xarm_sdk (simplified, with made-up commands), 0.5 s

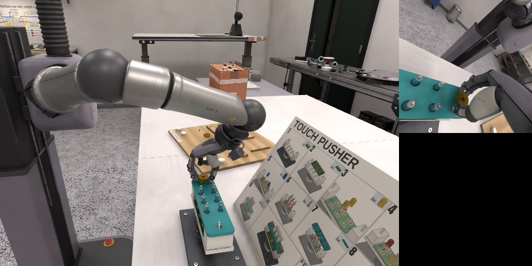R 420 -306 864, 0 0 -100, -84 55 0, 20, tips 12 23 104, 20 54 105, 6 56 105, -8 34 50. Base. Camera 300 -837 1220, 18 90 -39, 98 -19 2
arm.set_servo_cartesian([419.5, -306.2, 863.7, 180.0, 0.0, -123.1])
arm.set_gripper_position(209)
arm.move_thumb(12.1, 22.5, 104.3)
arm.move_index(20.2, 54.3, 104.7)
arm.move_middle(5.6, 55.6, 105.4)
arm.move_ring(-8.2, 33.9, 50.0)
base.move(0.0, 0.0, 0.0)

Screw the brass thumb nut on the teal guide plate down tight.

arm.set_servo_cartesian([418.6, -306.7, 863.1, 180.1, 0.1, -185.0])
arm.set_gripper_position(48)
arm.move_thumb(14.0, 36.7, 100.2)
arm.move_index(19.2, 50.7, 103.5)
arm.move_middle(4.8, 47.2, 101.9)
arm.move_ring(-8.2, 34.4, 48.3)
base.move(0.1, 0.1, 0.0)
